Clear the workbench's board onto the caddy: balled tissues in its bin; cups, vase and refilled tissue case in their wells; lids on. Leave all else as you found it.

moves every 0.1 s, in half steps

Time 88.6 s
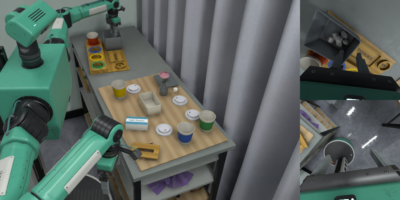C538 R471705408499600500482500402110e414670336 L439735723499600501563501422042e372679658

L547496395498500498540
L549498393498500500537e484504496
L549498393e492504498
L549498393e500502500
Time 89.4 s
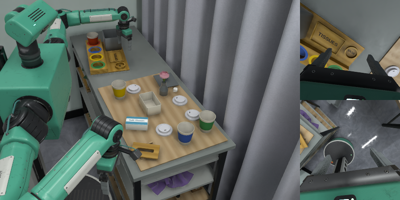C538 R470705408499600500482500402110e414670336 L460734679499600501563501422101e370680658

L547498395
L547498395
L547496395498500498500
L547496395
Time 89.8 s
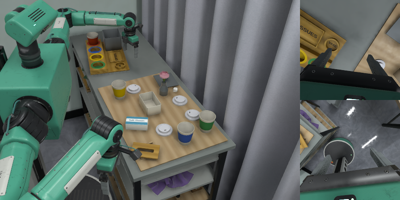C538 R470705408499600500482500402110e414670336 L470734657500600501563501422101e378677659

L547496397
L547496397
L547498395
L547498395
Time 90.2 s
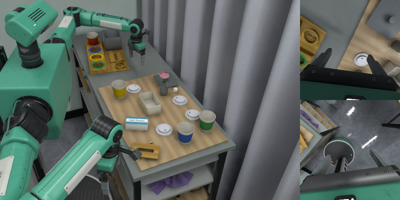C538 R470705408499600500482500402110e414670336 L481734636500600501563501422101e392676660

Re502500502 L547496397e586484493
L547496397e592480487
L549494397
L547496397
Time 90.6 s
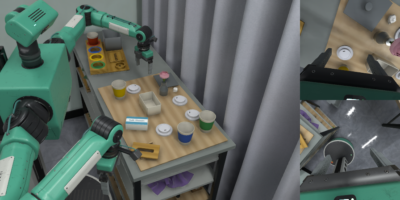C538 R470705408500600500482500402110e414670336 L492733614499600501563501422101e410672658

L547496397
L547498397
L547498397e599482459
L547496397
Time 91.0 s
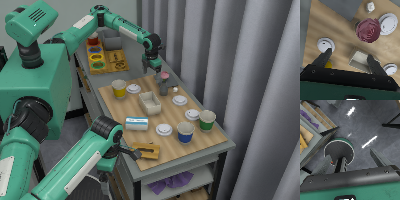C538 R470705408500600500482500402110e414670336 L502733592499600501563501422101e431669651

L545496397
L545498397
L547498397
L547496397e589492427
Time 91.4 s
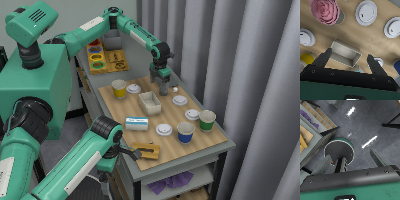C538 R470705407500600500482500402110e414670336 L513733570499600501563501422101e452668638

L547496397e583488423
L545496399
L545496399
L547498399
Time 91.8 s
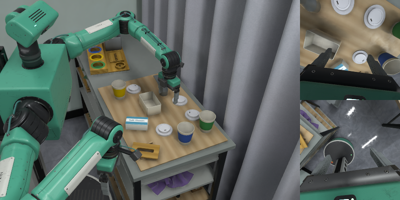C538 R470705407499600500482500402110e414670336 L523732548499600501563501422101e468666622

L547498399e563504407
L547496399e557500403
L545496399e549500403
L545498399e545506397
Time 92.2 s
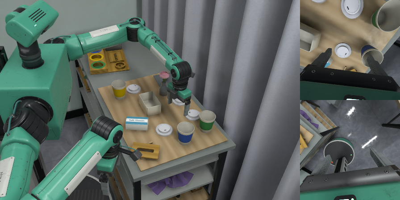C538 R471705407499600500482500402110e414670336 L534732526499600501563501422101e481667601

L543496405e539510397
L535496422e527508414
L525498446e517502436
L512498474e508500464
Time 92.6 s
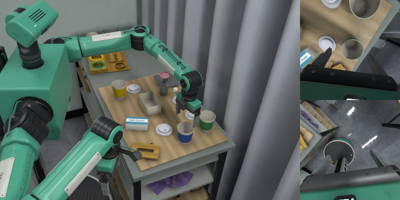C538 R471705407499600500482500402110e414670336 L542732509499600501563501422101e487667583

Le502506490
hold
hold
L500498500
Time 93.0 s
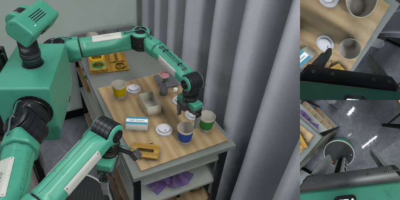C538 R470705407500600500482500402110e414670336 L543732508499600500563501422101e488668582

hold
L496508500
L494528502500502498500
L494548502
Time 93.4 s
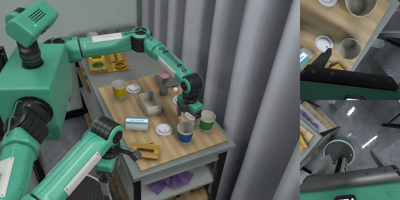C538 R470705407499600500482500402110e414670336 L542734507500600501563500422101e488669582

L494562502
L496560500e502530492
L496546500e502520494
L498524500498500498500
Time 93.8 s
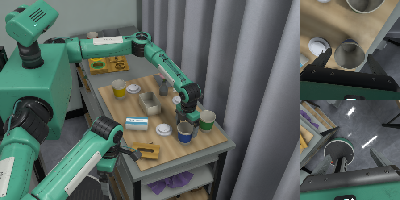C538 R471705407499600500482500402110e414670336 L542746507500600501562500422101e488675581

hold
L498500504
hold
L498498502500500500468
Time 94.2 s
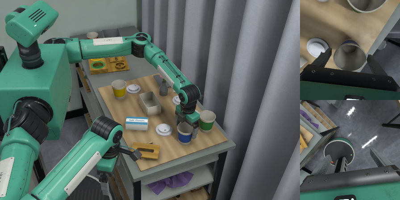C538 R470705407500600500482500402110e414670336 L542748507501600500562500422101e488676582

hold
hold
hold
hold
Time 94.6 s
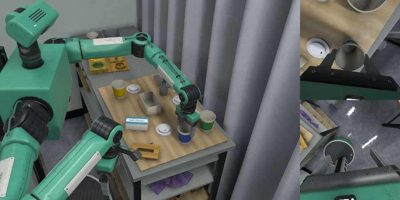C538 R470705407499600500482500402110e414670336 L542748507500600500562500422074e488676582

hold
L496488502
L496468506
L488452520
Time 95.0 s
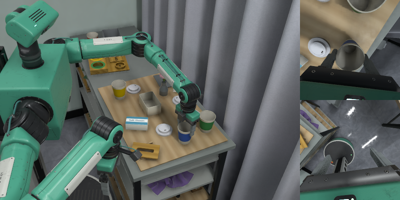C538 R471705407499600500482500402110e414670336 L542746507500600500562500422071e488675582

L471450542500498500500
L455456565e479472570
L445464583500498500500e469470586
L441466591
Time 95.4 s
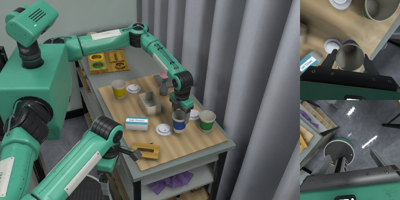C538 R470705407499600500482500402110e414670336 L534736519501600500563499423071e483668597

L437468593500496502500
L437468593
L437470595500496502500
L437472595e435484589
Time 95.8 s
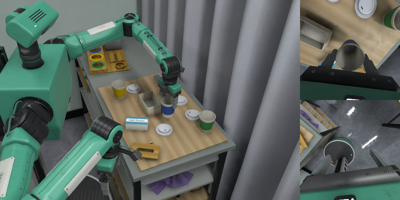C538 R470705407499600500482500402110e414670336 L521730539501600500565500424071e471665617

L437480595500498500500
L437488597500498500500
L435496599500496502500
L437498597
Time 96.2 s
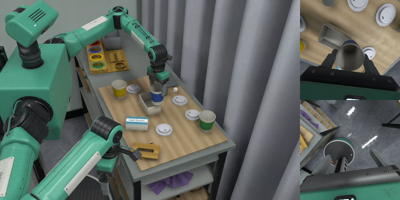C538 R470705407499600500482500402110e414670336 L509727556501600500566499425071e455665636

L437498597500496502500e409508569
L435498597e403506563
L435498597502496500500
L435500595
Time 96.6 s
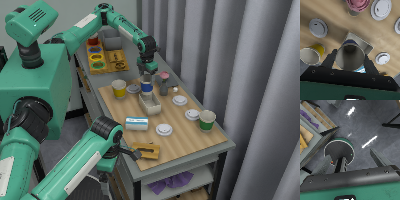C538 R470705407499600500482500402110e414670336 L496727577501600500568499427071e433667650

L437500595500498500500
L437500595500498502500
L435502595500496502500
L437502595
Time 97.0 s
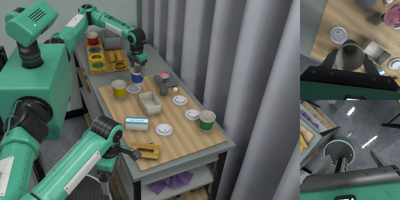C538 R470705408499600500482500402110e414670336 L481727599501600499570499428071e408672658

L435502595502496500500
L435502595
L437504595
L437504595500496502500e396526491
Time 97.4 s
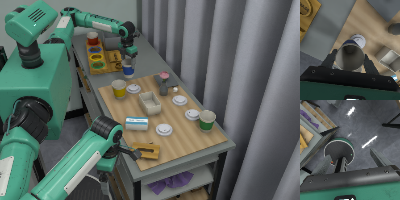C538 R470705408499600500482500402110e414670336 L467728619501600500571499430071e383677659

L437502595e402528487
L437502595500496500500e408528481
L435502595
L435502595502498500500
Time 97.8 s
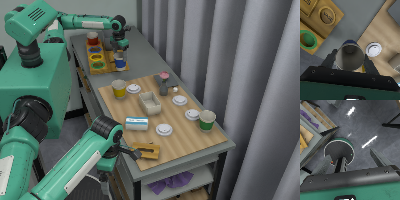C538 R470705408499600500482500402110e414669336 L454729640501600499573499432071e362683655

L435504595502496502500
L437502593e442516477
L437502593502496500500e444518475
L437502595e452512477
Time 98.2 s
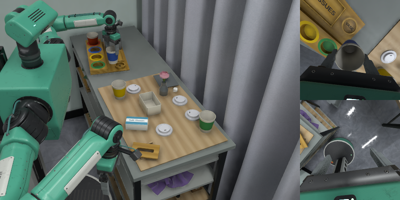C538 R470705408499600500482500402110e414670336 L440730660500600500574499433071e348686650

L437502595502498500500e458504479
L435504595502498500500e466508482
L435502593500496500500e474502486
L437502593e482500490
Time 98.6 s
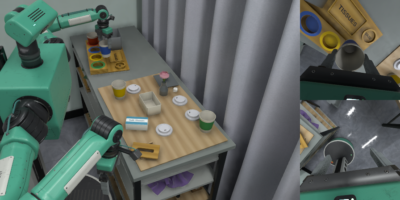C538 R470705408500600500482500402110e414670336 L429731677501600500575499434071e341687646

L437502593502496500500e490502494
L445502581
L455500561
L471498538
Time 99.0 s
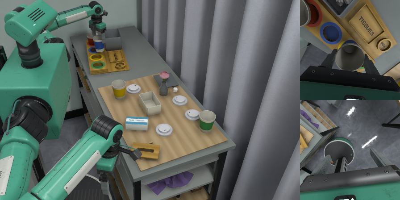C538 R470705408499600500482500402110e414670336 L415732697501600500577499436071e339687645

L488498516
hold
L500498498500498502500
L498498498
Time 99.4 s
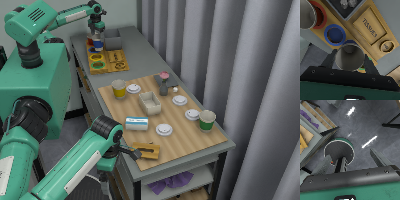C538 R470705408499600500482500402110e414670336 L414732699501600500577499436071e339687645

hold
L492500508
L482502524
L467504542
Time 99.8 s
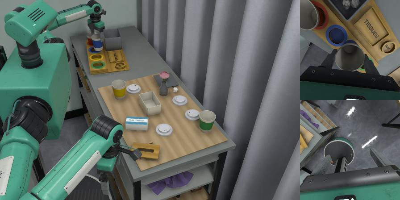C538 R471705408499600500482500402110e414670336 L413732701500600500577500437071e339686645

L457508557e504502502
L457516557e506508502
L469526540e504504502
L484530520e502504500
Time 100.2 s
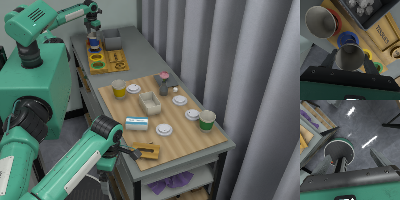C538 R470705408500600500482500402110e414670336 L405736712500600499577499437071e340687646

L494530506
L498530500
L498530498
L498528498
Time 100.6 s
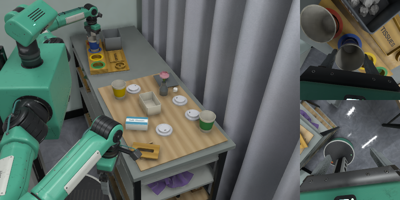C538 R470705408499600500482500402110e414670336 L404743713500600500577500437071e341688646

L498528500
L498520500
L498508498
hold
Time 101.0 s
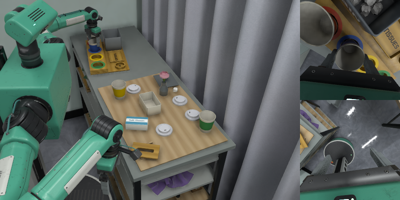C538 R470705408499600500482500402110e414670336 L404748713500600500577500437071e341688646

hold
hold
L498496498500500500514
L498492498
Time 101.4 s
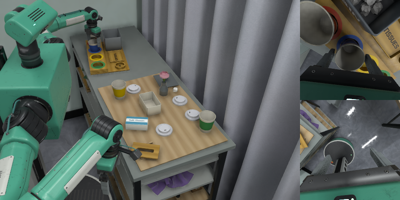C538 R470705408499600500482500402110e414670336 L404747713500600500577500437085e341688646

L498474498
L500454496
L504446484
L512450466e490502494
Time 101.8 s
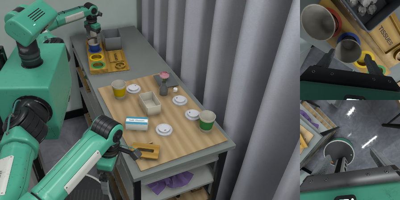C538 R470705408499600500482500402110e414670336 L405740712500600500577500437085e340687646

L525466436
L537482410500500500515
L541492397
L543494393e482508488
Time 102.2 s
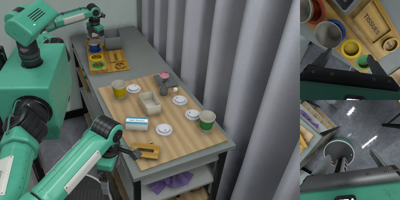C538 R470705408499600500482500402110e414670336 L413735693500600500577501437100e336687643

L543496393e490512492
L545496393e494508496
L545496393498500498500e500504500
L545496391e506504504
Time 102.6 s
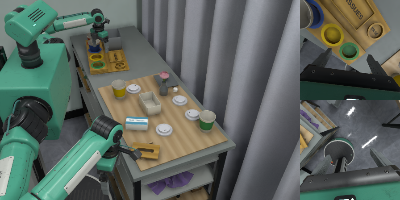C538 R470705408499600500482500402110e414670336 L423734671500600501578500437100e335689642

L545494391e516500510
L545494391e526494516
L545496393e532496520
L545496393e542494525
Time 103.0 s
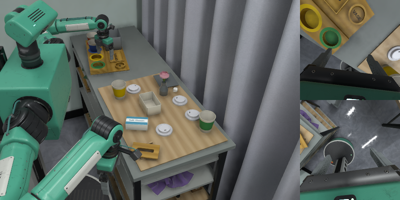C538 R470705408499600500482500402110e414670336 L431734651500600501577500437100e339688645

L545494393e550490529
L545494393e562490531
L543496391e574488533
L543494393
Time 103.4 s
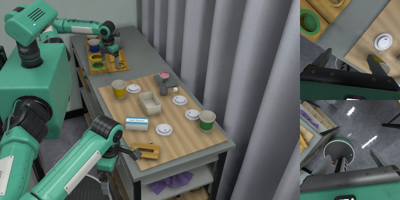C538 R470705408499600500482500402110e414669336 L442733625500600501577501437100e352686651

L543496393
L545494393
L545494393
L543494399
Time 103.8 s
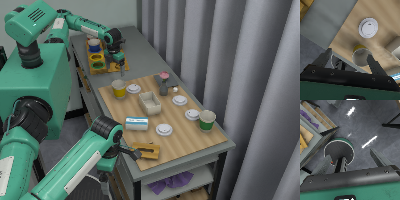C538 R470705408500600500482500402110e414670336 L451732606500600501578501437100e375679658

L535496416
L523498438
L510498468
L502498490
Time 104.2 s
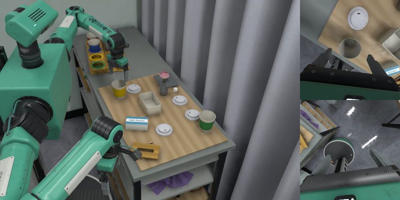C538 R471705407499600500482500402110e414670336 L457732593500600501578500437100e393675660

L498498500
hold
hold
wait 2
L498500502
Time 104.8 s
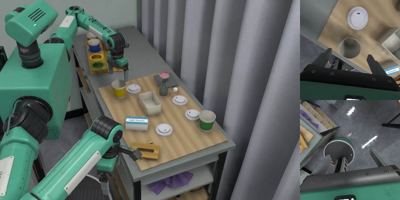C538 R470705408499600500482500402110e414670336 L457732593500600500577500437100e393675660

hold
hold
hold
L498518498
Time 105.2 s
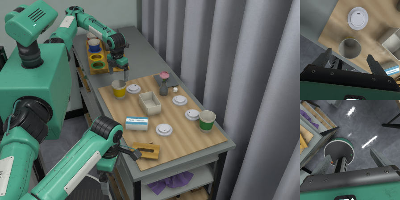C538 R470705408499600500482500402110e414670336 L457732593500600500577500437100e393675660

L496540496
L496558498
L496564498
L496554500
